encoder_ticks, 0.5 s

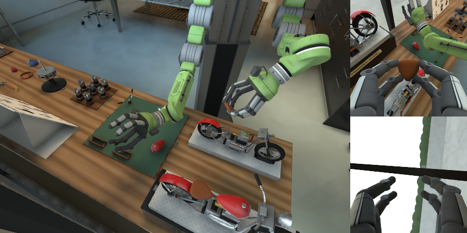R joints 18 13 18 46 32 46 121, 677 -506 237, 68 -68 27, 17 -22 -96, 52, tips 18 -34 147, 18 34 146, -18 34 146, -18 -34 147. L joints -19 7 67 37 70 -105 72, 577 -133 276, 13 -67 -73, -97 -22 3, 38, tips 18 27 146, 18 -27 146, -18 -18 145, -18 18 145. Torso joints 783. Base. Camera 989 -327 689, -66 1 -75, -1 100 2
2249,2199,2250,2576,2417,2573,3419,52,18,-34,147,18,34,146,-18,34,146,-18,-34,147,1829,2127,2813,2472,2839,850,2870,38,18,27,146,18,-27,146,-18,-18,145,-18,18,145,783,0,0,2048

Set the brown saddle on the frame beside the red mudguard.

2196,2240,2407,2478,3026,2700,3129,53,18,-34,147,18,34,146,-18,35,146,-18,-35,146,1771,2226,2753,2396,2755,715,2775,23,18,15,143,18,-11,141,-18,-13,144,-18,13,144,783,0,0,2048
